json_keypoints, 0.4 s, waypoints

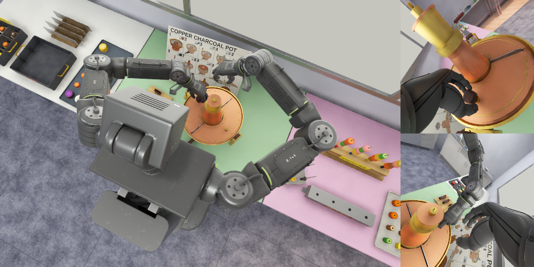R 468 -25 377, 3 3 -100, -9 100 3, 30, tips 13 18 105, 20 61 105, 6 60 105, -9 34 55, -18 33 50. L 428 66 191, 0 2 -100, -9 100 2, 30, tips 13 -18 104, 20 -60 105, 5 -61 105, -8 -34 48, -18 -34 43. Base. Camera 24 -140 1228, 24 12 -96, 43 -90 0
{"right": {"points": [464.7, -28.4, 496.9, 469.9, -49.6, 376.3, 465.6, 0.3, 377.7], "thumb": [12.9, 17.9, 104.6], "index": [20.3, 60.8, 105.3], "middle": [5.6, 60.4, 104.9], "ring": [-8.5, 33.9, 55.4], "little": [-18.1, 33.1, 49.9]}, "left": {"points": [427.4, 63.6, 311.3, 425.3, 90.4, 191.7, 430.0, 40.8, 190.9], "thumb": [12.8, -17.8, 104.3], "index": [20.3, -59.6, 104.7], "middle": [5.1, -60.7, 105.2], "ring": [-8.2, -34.0, 48.1], "little": [-18.1, -34.3, 43.1]}, "base": [0.0, 0.0, 0.000]}

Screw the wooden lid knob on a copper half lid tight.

{"right": {"points": [464.9, -28.7, 496.7, 470.2, -49.9, 376.1, 465.8, 0.2, 377.6], "thumb": [13.1, 17.1, 104.6], "middle": [5.6, 60.4, 104.8], "ring": [-8.5, 34.0, 55.9], "little": [-18.0, 33.1, 50.0]}, "left": {"points": [427.1, 63.9, 312.3, 405.1, 76.3, 192.3, 448.9, 51.2, 192.3], "thumb": [12.9, -18.3, 104.4], "index": [20.3, -60.1, 104.7], "middle": [5.1, -60.4, 105.1], "ring": [-8.2, -33.9, 53.8], "little": [-17.3, -33.4, 47.8]}, "base": [0.0, -0.1, 0.000]}
